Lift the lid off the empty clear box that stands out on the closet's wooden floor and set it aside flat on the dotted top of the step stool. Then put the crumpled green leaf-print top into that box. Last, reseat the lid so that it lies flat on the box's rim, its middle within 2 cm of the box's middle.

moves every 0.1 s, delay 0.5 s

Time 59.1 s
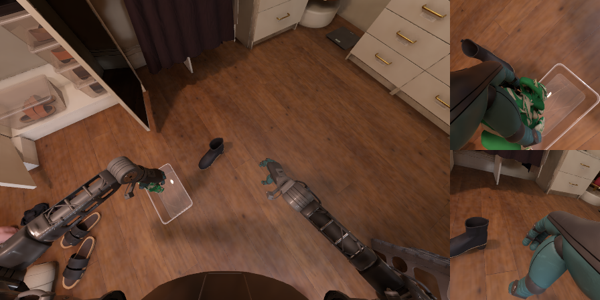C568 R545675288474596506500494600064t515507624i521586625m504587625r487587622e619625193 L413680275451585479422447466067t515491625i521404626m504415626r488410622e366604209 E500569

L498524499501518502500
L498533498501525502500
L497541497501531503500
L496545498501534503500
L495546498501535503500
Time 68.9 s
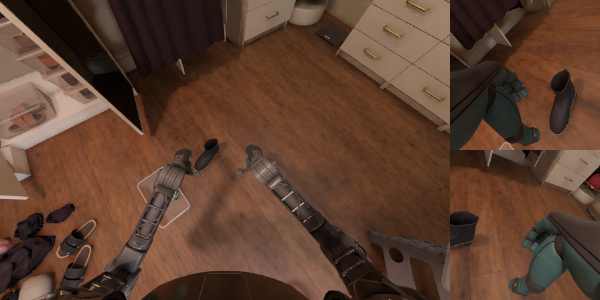C569 R528675306494600500501500600056t515511624i521582625m504583625r487583622e594641218 L458675301506600500516499401055t515488624i521418625m504418625r488417622e418645196 E500569

B513486445
B516485441
B518484437
B521482433
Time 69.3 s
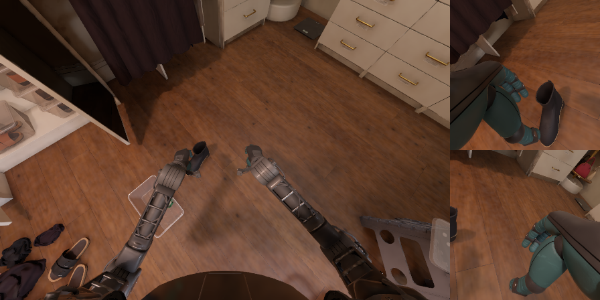C569 R528675306494600500501500600056t515511624i521582625m504583625r487583622e594641218 L458675300505600500516499401055t515488624i521418625m504418625r488417622e418645195 E500569

B524482430
B527482427
B530481424
B534481421
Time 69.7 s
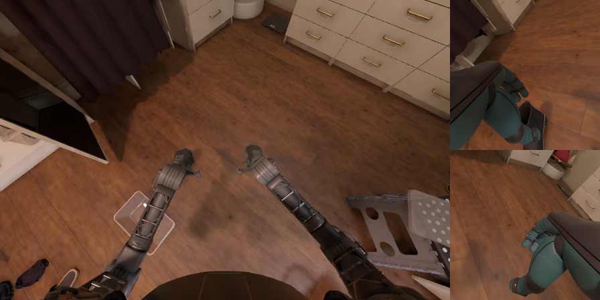C569 R528675306494600500501500600056t515511624i521582625m504583625r487583622e594641219 L458675300505600500516499401055t515488624i521418625m504418625r488417622e418645194 E500569

B538483418
B541484416
B544486414
B546488413
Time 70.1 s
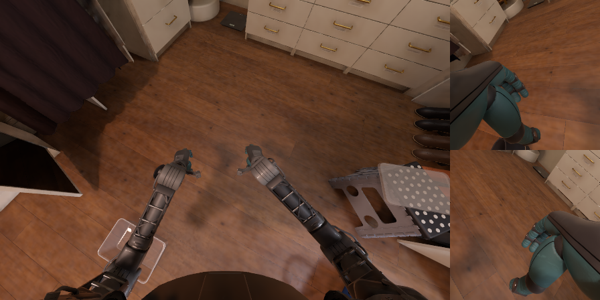C569 R528675306494600500501500600056t515511624i521582625m504583625r487583622e595641217 L458675301505600500516499401055t515488624i521418625m504418625r488417622e419645197 E500569

B548490412
B551493411
B552497410
B553500409
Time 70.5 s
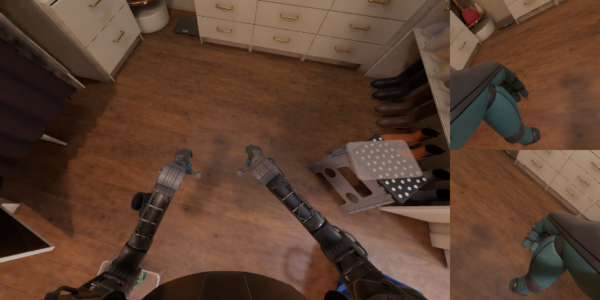C568 R528675306494600500501500600056t515511624i521582625m504583625r487583622e594641218 L458675301505600500516499401055t515488624i521418625m504418625r488417622e418645192 E500569

B553504409
B552507409
B551510410
B549513411
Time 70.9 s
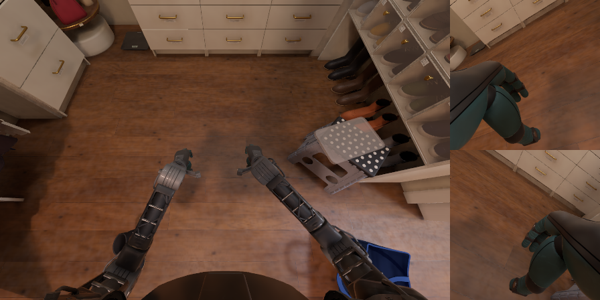C569 R528675306494600500501500600056t515511624i521582625m504583625r487583622e595641217 L458675300505600500516499401055t515488624i521418625m504418625r488417622e419645197 E500569

B547517412
B544519413
B542520414
B539522417
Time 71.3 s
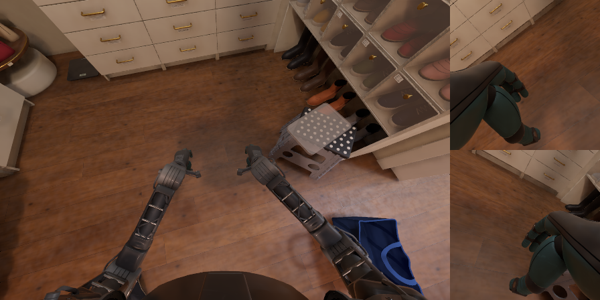C568 R528675306494600500501500600056t515511624i521582625m504583625r487583622e595641217 L458675301505600500516499401055t515488624i521418625m504418625r488417622e419645197 E500569

B535524419
B531524422
B527523424
B524522427
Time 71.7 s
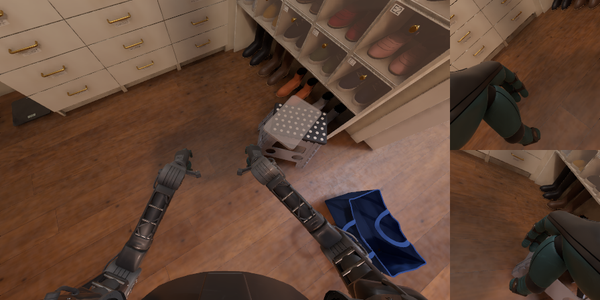C568 R527675306494600500501500600056t515511624i521582625m504583625r487583622e595641217 L458675301505600500516499401055t515488624i521418625m504418625r488417622e419645197 E500569

B521522430
B518522434
B515520438
B513518442
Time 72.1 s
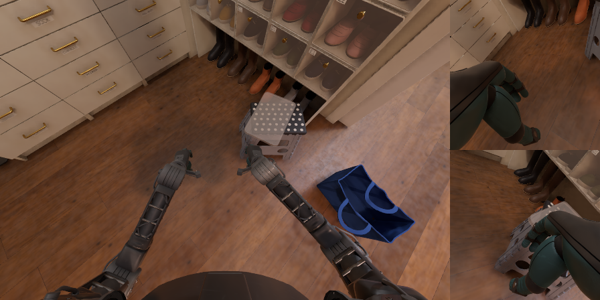C568 R528675306494600500501500600056t515511624i521582625m504583625r487583622e595641217 L458675301505600500516499401055t515488624i521418625m504418625r488417622e419645197 E500569

B511517445
B509515449
B507513454
B505512459
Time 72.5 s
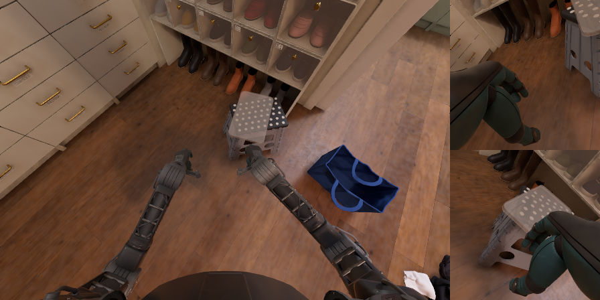C568 R528675306494600500501500600056t515511624i521582625m504583625r487583622e595641218 L458675301505600500516499401055t515488624i521418625m504418625r488417622e420645194 E500569

B504510464
B503508469
B503507474
B502506478
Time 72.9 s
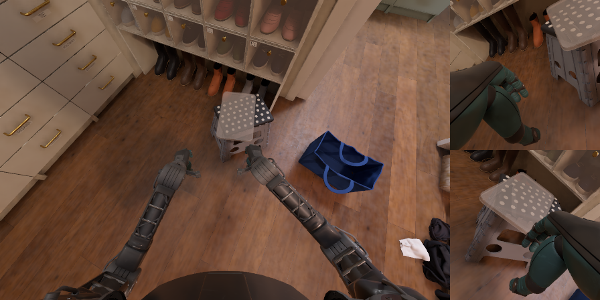C568 R528675306494600500501500600056t515511624i521582625m504583625r487583622e595641217 L458675301505600500516499401055t515488624i521418625m504418625r488417622e419645197 E500569

B501504483
B501503489
B501502494
hold
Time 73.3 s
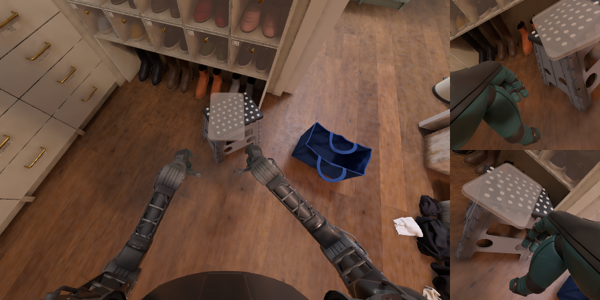C569 R528675306494600500501500600056t515511624i521582625m504583625r487583622e595641218 L458675301505600500516499401055t515488624i521418625m504418625r488417622e419645196 E500569

hold
hold
hold
R500501507 L501501508
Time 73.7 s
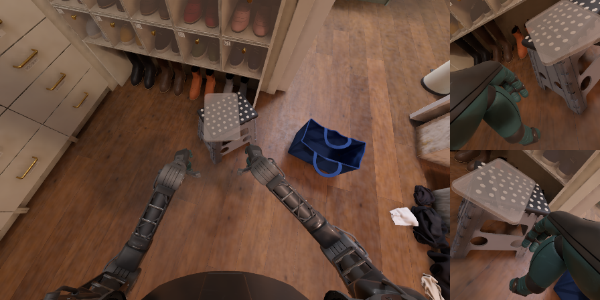C569 R528675306494600500501500600056t515511624i521582625m504583625r487583622e595641217 L458675300506600500516499401055t515488624i521418625m504418625r488417622e419645197 E500569

R500502517 L501502518
R501504533500501500500 L502504534500501500500
R501505545 L503505547
R501506552500501500500 L504506555
R501506554500501500500 L505506557501501500500e510496550
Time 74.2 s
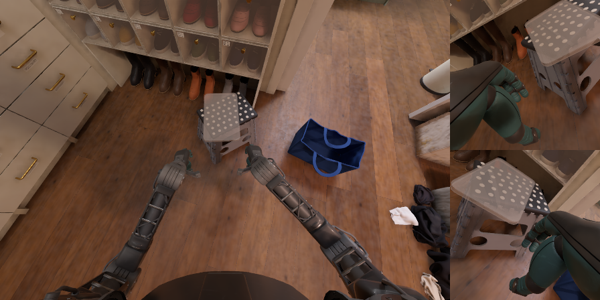C569 R528675306494600500501500600056t515511624i521582625m504583625r487583622e594641218 L458675301506600500516499401055t515488624i521418625m504418625r488417622e419645198 E500569

R501507554500502500500 L505507556501502500500e500490553
R500508552 L504508554e500487552
R499512547501501500500 L503512549e503487545
R499517540 L505517542e503486538
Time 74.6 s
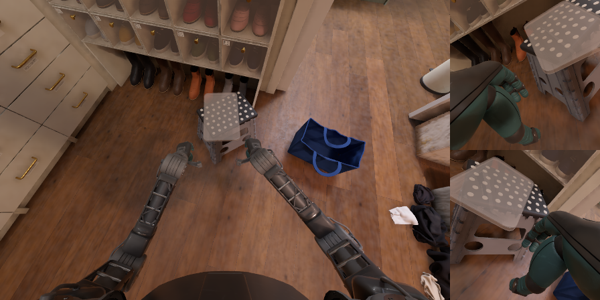C569 R528677317494600499501501600056t515511624i521582625m504583625r487583622e591641225 L459677313505600500515499401055t515488624i521418625m504418625r488417622e422646208 E500569

R497525527 L506525529e500487529
R495530516 L506530517e498489521
R493530507 L506530507e501494513
R492525503 L507525503e502496509
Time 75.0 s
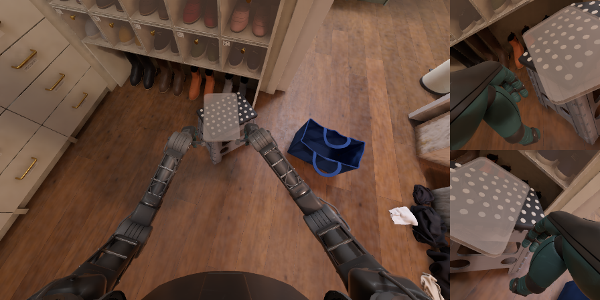C568 R528680340494600499503501600056t515511624i521582625m504583625r487583622e582638240 L460680336505600500514499401056t515488624i521418625m504418625r488417622e424643230 E500569

R493516502 L507516502500501500500e500496507
R496508501 L505508502e498497505
R498503501 L502503501e498498502
hold
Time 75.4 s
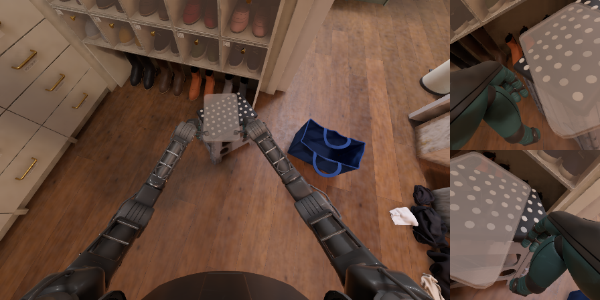C568 R526689352495600499504501600056t515511624i521582625m504583625r487583622e574635249 L463689350505600500514499401056t515488624i521418625m504418625r488417622e425638243 E500569

hold
hold
hold
R499500501 L502499501
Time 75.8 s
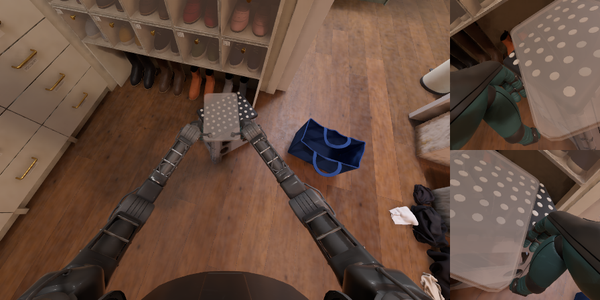C568 R524697354495600500504501600056t515511624i521582625m504583625r487583622e570635251 L465697351505600500513499401056t515488624i521418625m504418625r488417622e425636246 E500569

R498500500 L503500501
R496500500 L504500500
R496500500 L504500500
R496500500 L504500500
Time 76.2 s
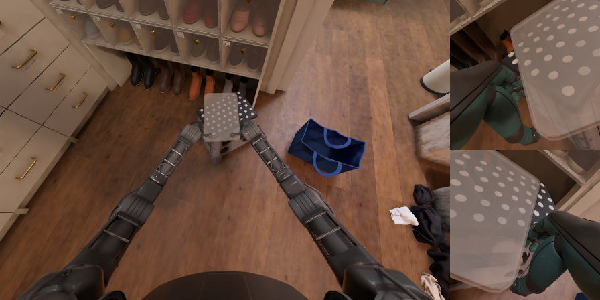C569 R523697354495600500504500600056t515511624i521582625m504583625r487583622e570635251 L465697351505600500513499401056t515488624i521418625m504418625r488417622e425636246 E500569

R496500499 L504500500
R496500499500500500500 Lt501501500
hold
Ri502499500 Lt502501500
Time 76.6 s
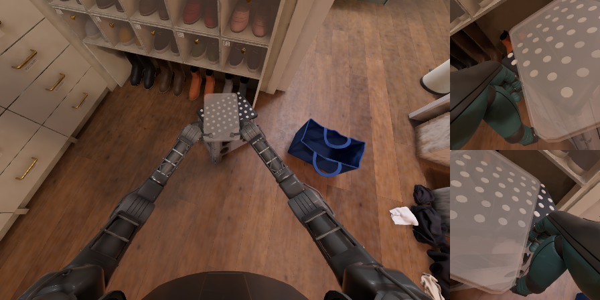C568 R523697354495600500504500600056t515511624i521582625m504583625r487583622e569635251 L466697351505600500513499401056t515488624i521418625m504418625r488417622e425636247 E500569

Rt503500500
Lt503501500
Li502500500
Rt503500501
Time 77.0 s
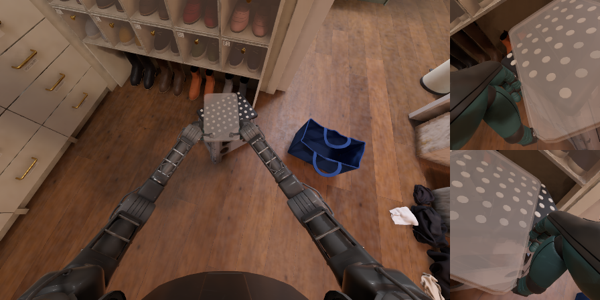C568 R522697354495600500504500600056t513511624i520583625m504583625r487583622e569635251 L466697351505600500513499401056t514488624i520418625m504418625r488417622e426636247 E500569

Rt504500501i502500500 L504500499
Lt504501501
R496498499 L505498499
R496496499t504500500 L504496499
R496493498i502499500 L504492499i502501500
R496489497 L504488497
R496483493t504500500e510501497 L505483493
R496478487t504500500i502499501e514502495 L506479488t504500500
R497477479500500500500 L507478480
